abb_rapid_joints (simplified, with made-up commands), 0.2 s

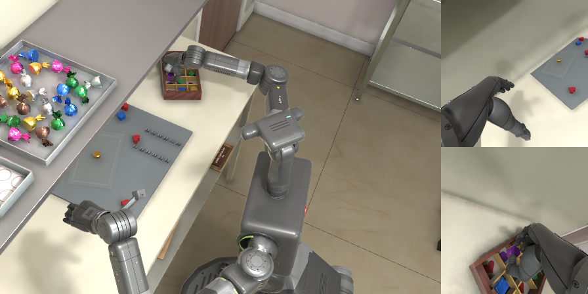R joints 84 80 -71 87 57 -67 50, 526 -589 62, 6 -5 -100, 78 -62 7, 11, tips 17 28 106, 17 65 108, 7 43 66, -10 41 60, -21 40 54. L joints 98 58 -49 105 87 -88 30, 495 238 267, 6 -17 -98, -94 33 -11, 96, tips 15 12 123, 21 -106 124, 4 -106 125, -13 -107 122, -28 -104 102. Torso joints 209. Base. Camera 157 868 1495, 5 -63 -77, -96 -24 13
T_ROB_R: MoveAbsJ [83.5,80.0,-70.8,87.5,56.5,-67.3,50.4], v10, fine, tool0;
T_ROB_R: g_MoveTo 11.3;
T_ROB_R: Set_thumb [17.4,27.8,106.5];
T_ROB_R: Set_index [17.4,64.8,108.1];
T_ROB_R: Set_middle [6.6,43.5,66.4];
T_ROB_R: Set_ring [-9.7,41.1,59.8];
T_ROB_R: Set_little [-21.2,40.1,53.9];
T_ROB_L: MoveAbsJ [98.2,57.7,-49.5,105.1,87.4,-87.8,29.8], v10, fine, tool0;
T_ROB_L: g_MoveTo 96.0;
T_ROB_L: Set_thumb [15.1,12.0,123.1];
T_ROB_L: Set_index [21.1,-105.7,124.2];
T_ROB_L: Set_middle [4.0,-106.2,125.3];
T_ROB_L: Set_ring [-12.5,-106.9,121.5];
T_ROB_L: Set_little [-28.1,-104.4,102.2];
Set_torso [208.9];
Set_base [0.0,0.0,0.0];

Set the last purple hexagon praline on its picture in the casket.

T_ROB_R: MoveAbsJ [83.4,79.8,-70.9,87.3,56.3,-67.6,51.3], v10, fine, tool0;
T_ROB_R: g_MoveTo 8.3;
T_ROB_R: Set_thumb [17.2,29.3,105.3];
T_ROB_R: Set_index [18.4,61.6,106.8];
T_ROB_R: Set_middle [6.6,43.5,66.9];
T_ROB_R: Set_ring [-9.8,40.9,59.6];
T_ROB_R: Set_little [-20.9,40.0,54.3];
Set_base [0.1,0.0,0.0];
